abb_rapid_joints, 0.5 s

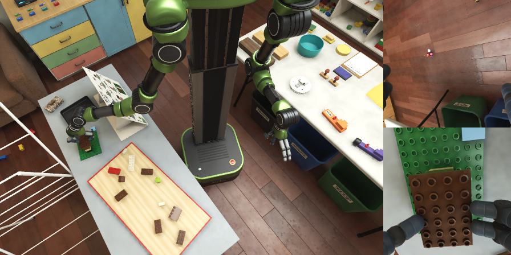R joints 97 21 61 17 -43 154, 33 -792 853, 0 -2 -100, -18 98 -2, 47, tips 0 -33 129, 12 32 130, -12 32 131. L joints 3 -24 126 0 -109 0, 369 235 953, 55 3 -84, -83 -4 -55, 126, tips 0 75 145, 12 -74 147, -12 -73 147. Torso joints 759. Base. Camera 758 -260 2107, -47 7 -88, 20 98 -3
T_ROB_R: MoveAbsJ [97.1,20.5,61.0,17.1,-43.0,154.0], vmax, fine, tool0;
T_ROB_R: g_MoveTo 47.4;
T_ROB_R: Set_thumb [0.0,-32.9,129.3];
T_ROB_R: Set_index [11.5,31.6,130.2];
T_ROB_R: Set_middle [-11.5,31.6,130.5];
T_ROB_L: MoveAbsJ [3.0,-23.9,126.1,0.0,-108.9,0.1], vmax, fine, tool0;
T_ROB_L: g_MoveTo 126.1;
T_ROB_L: Set_thumb [0.0,75.2,145.4];
T_ROB_L: Set_index [11.5,-74.1,146.5];
T_ROB_L: Set_middle [-11.5,-73.5,146.5];
Set_torso [758.9];
Set_base [0.0,0.0,0.0];

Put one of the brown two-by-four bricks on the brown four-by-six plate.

T_ROB_R: MoveAbsJ [94.7,16.5,72.8,18.2,-51.6,151.7], vmax, fine, tool0;
T_ROB_R: g_MoveTo 47.6;
T_ROB_R: Set_thumb [0.0,-32.2,129.1];
T_ROB_R: Set_index [11.5,31.6,130.5];
T_ROB_R: Set_middle [-11.5,31.7,130.7];
T_ROB_L: MoveAbsJ [3.1,-23.8,126.0,0.0,-108.8,0.0], vmax, fine, tool0;
Set_base [0.0,0.1,0.0];
